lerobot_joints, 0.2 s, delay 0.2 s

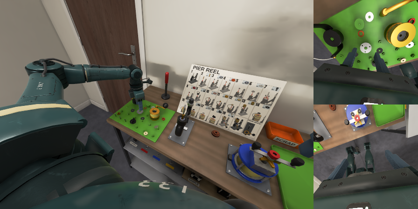R joints 130 45 -94 119 -53 98 -105, 317 -154 317, 0 0 -100, 0 -100 0, 110. L joints 98 75 -109 97 91 -78 -7, 430 433 60, 0 0 -100, -48 -88 0, 52. Torso joints 335. Base. Head 37 40. Camera 97 51 484, 61 46 -64, 60 -80 0
{"right_j1.pos": 130.5, "right_j2.pos": 45.4, "right_j3.pos": -93.8, "right_j4.pos": 119.1, "right_j5.pos": -52.8, "right_j6.pos": 97.9, "right_j7.pos": -104.6, "right_grip.pos": 100, "left_j1.pos": 97.6, "left_j2.pos": 75.0, "left_j3.pos": -109.0, "left_j4.pos": 97.0, "left_j5.pos": 90.7, "left_j6.pos": -78.0, "left_j7.pos": -7.3, "left_grip.pos": 47, "t1.pos": 334.7, "forward.pos": 0.0, "left.pos": 0.0, "turn_left.pos": 0.0, "pan.pos": 37.0, "tilt.pos": 40.1}

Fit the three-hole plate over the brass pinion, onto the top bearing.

{"right_j1.pos": 130.7, "right_j2.pos": 45.4, "right_j3.pos": -94.0, "right_j4.pos": 119.0, "right_j5.pos": -52.7, "right_j6.pos": 97.9, "right_j7.pos": -104.7, "right_grip.pos": 100, "left_j1.pos": 96.6, "left_j2.pos": 73.4, "left_j3.pos": -114.1, "left_j4.pos": 95.5, "left_j5.pos": 90.3, "left_j6.pos": -72.0, "left_j7.pos": -6.9, "left_grip.pos": 47, "t1.pos": 333.9, "forward.pos": 0.0, "left.pos": 0.0, "turn_left.pos": 0.0, "pan.pos": 36.9, "tilt.pos": 40.1}
